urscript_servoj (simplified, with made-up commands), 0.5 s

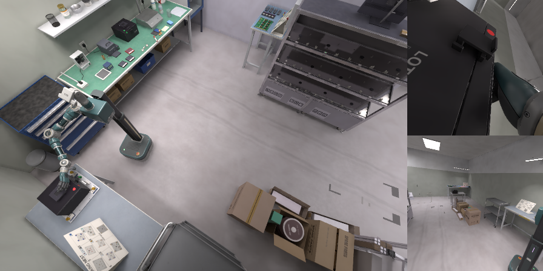R joints 76 28 -92 79 -24 -30 25, 784 -20 1049, 96 -24 -13, 25 96 9, 41, tips 21 30 122, 27 102 124, 4 70 123, -13 81 122, -28 83 109. Torso joints 724. Base. Camera 612 1241 2585, -40 -11 -91, -28 96 1
servoj([1.3248, 0.4894, -1.6092, 1.3750, -0.4148, -0.5235, 0.4393])
rq_move(147)
set_thumb([0.021, 0.030, 0.122])
set_index([0.027, 0.102, 0.124])
set_middle([0.004, 0.070, 0.123])
set_ring([-0.013, 0.081, 0.122])
set_little([-0.028, 0.083, 0.109])
set_torso([0.724])
set_base([0.000, 0.000, 0.0000])

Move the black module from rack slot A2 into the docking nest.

servoj([1.3385, 0.4841, -1.6284, 1.3752, -0.3739, -0.5355, 0.4197])
rq_move(12)
set_thumb([0.015, -0.008, 0.123])
set_index([0.022, 0.117, 0.119])
set_middle([0.004, 0.095, 0.125])
set_ring([-0.013, 0.099, 0.122])
set_little([-0.027, 0.096, 0.107])
set_base([0.000, 0.000, 0.0013])
